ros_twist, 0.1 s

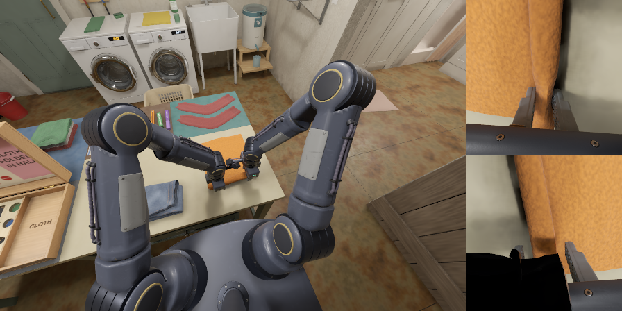R 385 -188 857, 10 0 -99, 99 0 10, 53. L 376 -43 837, 10 0 -99, -99 0 -10, 21. Base. Head -16 56. Camera 42 -21 1556, 54 -16 -83, -28 -96 0

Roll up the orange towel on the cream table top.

right_twist: {linear: {x: -0.001, y: -0.003, z: -0.054}, angular: {x: 0.00, y: 0.00, z: 0.00}}
right_gripper: {position: 0.053}
left_twist: {linear: {x: 0.000, y: 0.000, z: 0.000}, angular: {x: 0.00, y: 0.00, z: 0.00}}
left_gripper: {position: 0.021}
cmd_vel: {linear: {x: 0.000, y: 0.000}, angular: {z: 0.00}}
head: {pan: 0.00, tilt: 0.00}
